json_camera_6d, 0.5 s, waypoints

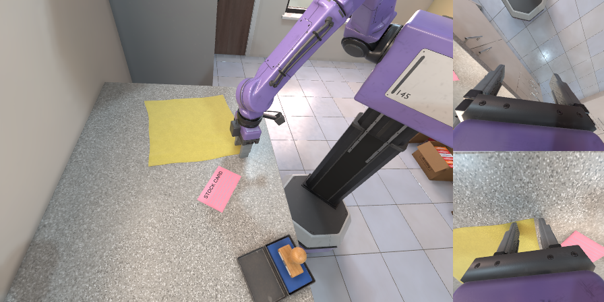R 48 -10 681, -10 61 78, 25 78 -58, 42. L 467 70 354, -10 61 78, 76 56 -34, 94. Camera 537, 10 -61 -78
{"right": {"position": [0.048, -0.010, 0.681], "rotation": [0.962, -0.138, 0.235, 0.252, 0.778, -0.576], "gripper": 0.042}, "left": {"position": [0.467, 0.070, 0.354], "rotation": [0.646, -0.559, 0.520, 0.757, 0.558, -0.340], "gripper": 0.094}}

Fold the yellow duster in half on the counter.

{"right": {"position": [0.048, -0.009, 0.686], "rotation": [0.961, -0.140, 0.238, 0.256, 0.778, -0.574], "gripper": 0.035}, "left": {"position": [0.468, 0.071, 0.353], "rotation": [0.645, -0.559, 0.520, 0.757, 0.558, -0.339], "gripper": 0.094}}
